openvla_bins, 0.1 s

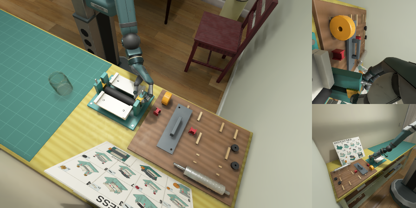R -75 -28 754, -37 91 19, 89 40 -22, 24, tips 21 33 125, 24 70 127, 4 74 125. Base. Camera 790, 9 -45 -89

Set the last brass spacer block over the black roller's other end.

127 132 134 128 128 128 25 128 128 128 128 128 128 128 128 128 128 128 128
